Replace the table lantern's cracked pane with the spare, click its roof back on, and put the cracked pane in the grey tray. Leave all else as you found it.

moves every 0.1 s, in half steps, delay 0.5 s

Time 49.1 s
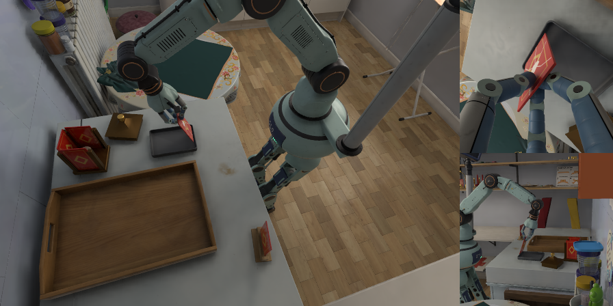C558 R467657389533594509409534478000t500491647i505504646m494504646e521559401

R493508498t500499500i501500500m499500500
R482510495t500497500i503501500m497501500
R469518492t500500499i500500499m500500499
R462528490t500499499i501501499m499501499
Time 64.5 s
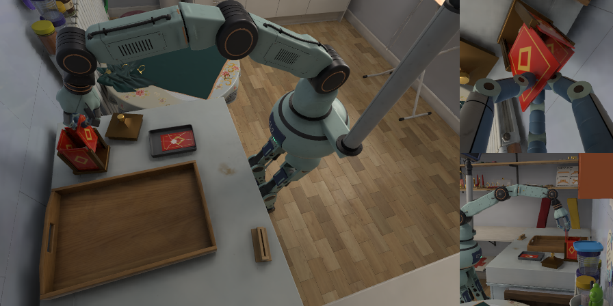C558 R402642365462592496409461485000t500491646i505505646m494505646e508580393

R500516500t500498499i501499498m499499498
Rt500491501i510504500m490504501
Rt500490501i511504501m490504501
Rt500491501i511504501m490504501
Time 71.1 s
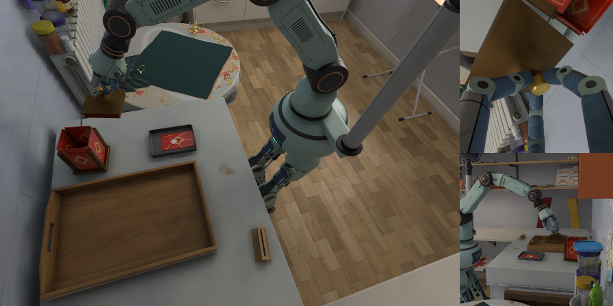C558 R409633393450586492415449484017t500486646i516509646m484509646e523556408

R476508457500496503500
R487512479
R495516491
R499510498
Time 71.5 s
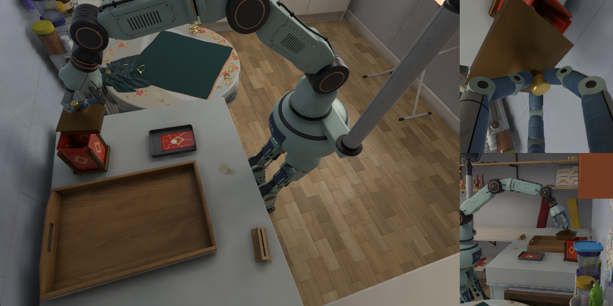C558 R398631373451587489416450479017t500486645i515509646m484509646e513569399

R500504500
Ri470487480m531487480
R500498500
hold
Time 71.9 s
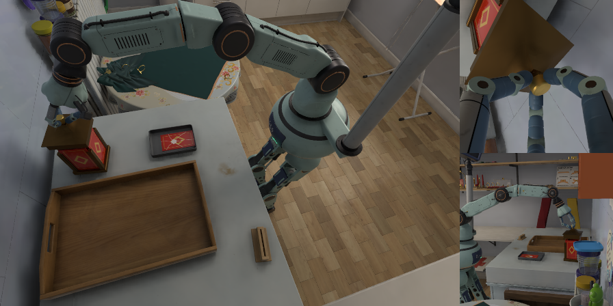C558 R393633363452587488417450476017t500486645i515509646m484509646e507582394

hold
R501508502
R503518500
R503522500t500519490
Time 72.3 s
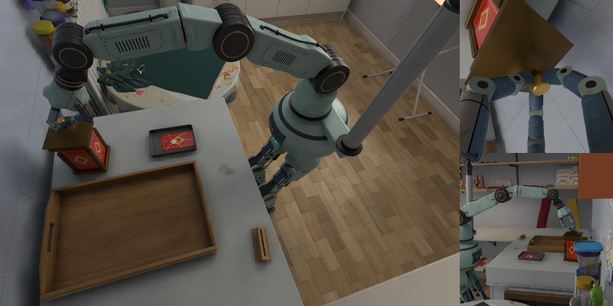C558 R393635363451586488417450476017t500486645i515509646m484509646e507582394

R501520502
R501516502
R500512500
R500510500
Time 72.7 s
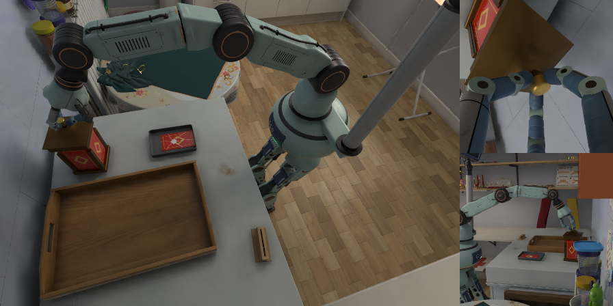C558 R393636363451586488417450476017t500487645i515509646m484509646e507582394

R500510500
R502512499
R502514499
R500520500
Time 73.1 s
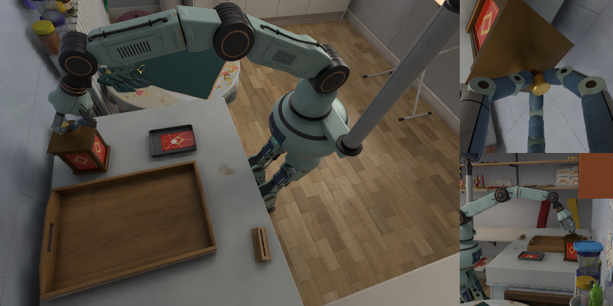C558 R393640363451586488417450476017t500487646i515509646m484509646e507582394

R500524500
R499524498
R499520498t500515491i469486480m531485479
R496512498
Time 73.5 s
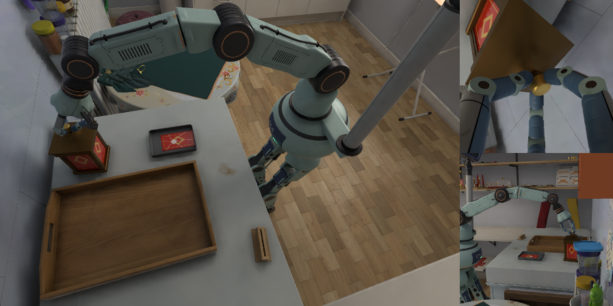C558 R393642363451586488417449476017t500487645i515510646m484510646e507582394

R496502498
R497496500
R499492498
R499492498i469486479m532485478
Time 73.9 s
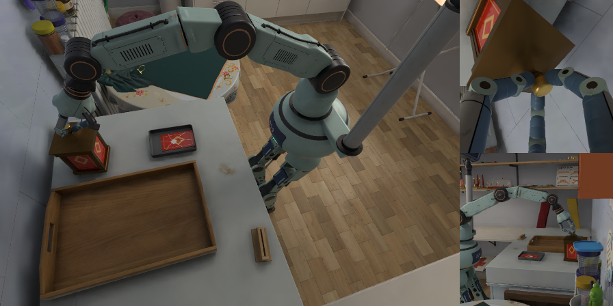C558 R393642363450586488418449476017t500489645i515512646m484512647e507581394

hold
hold
Rt500513493i476489485m525489484
Rt500505498i491497496m509496496
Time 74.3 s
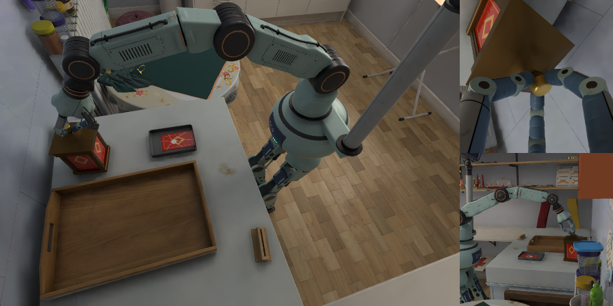C558 R393642363451586488417450476017t500488645i515511646m484510646e507582394

Rt500499500i501501500m499501500
Rt500498500i502502500m498502500
Rt500496499i504503500m496503500
Rt500486499i512508500m489508500
Rt500484499i509506500
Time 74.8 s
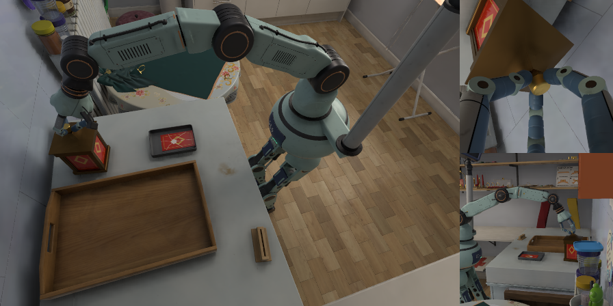C558 R393642363451586488417450476018t500485646i516509646m483509646e507582394

Rt500490501i506503500m495504500
Rt500498501m499500500
hold
R501500502
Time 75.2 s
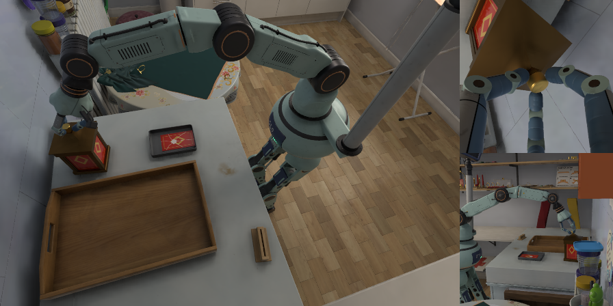C558 R393641363451586488417449476031t500478646i521512646m478512647e507582394

R507490502
R514474504
R528456505
R545444509t500494500i505503500m496503500
R565442510t500482500i515509500m485509500
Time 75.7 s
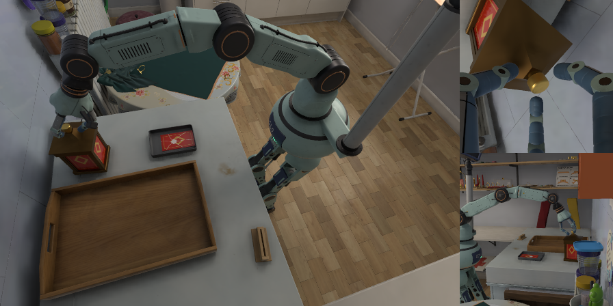C558 R393641363451586488417450476046t500469647i527515646m473516647e507582394

R580450513t500472500i525514500m476514500
R581462511t500470500i527516500m473516500
R572472509500500497500m481511499
R553482507
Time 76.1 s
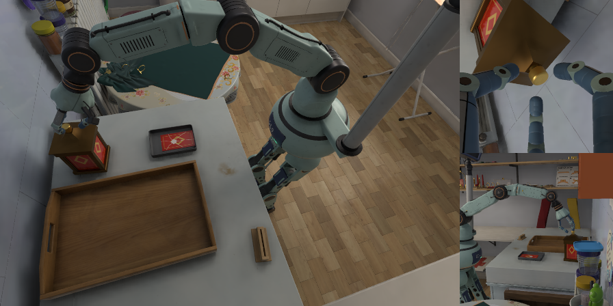C558 R396636364451586488417449476046t500469647i527515646m473515647e510575395

R534490505
R514496501
R503500500
hold
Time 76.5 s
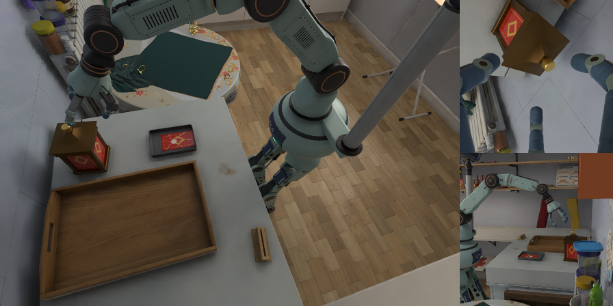C558 R412625366450586488417449476098t500442647i549528647m451528648e524556398

hold
hold
hold
hold
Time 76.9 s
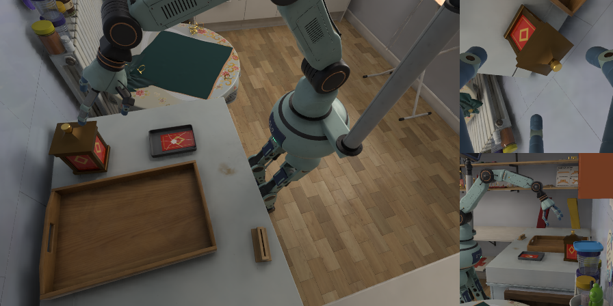C558 R420622367451586488417450476119t500432647i559534647m442534647e531549400

hold
hold
hold
hold
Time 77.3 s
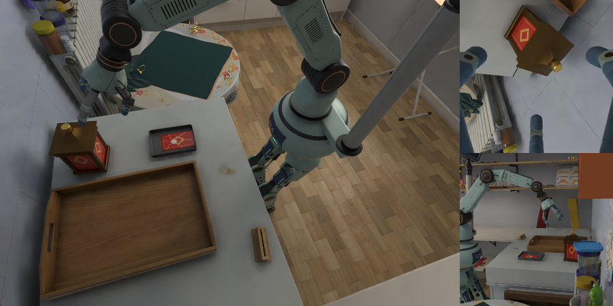C558 R420623367451587488417450476119t500432647i559534647m441534647e531550400

hold
hold
hold
hold
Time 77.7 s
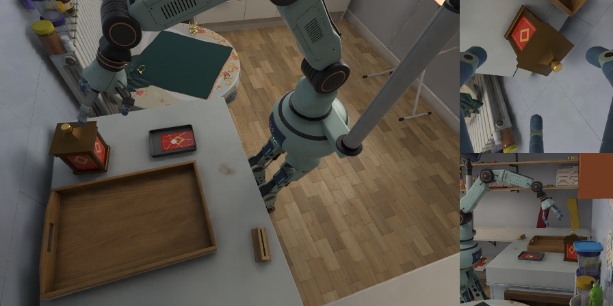C558 R420623367451587488417450476119t500432647i559534647m441534647e531550400

done
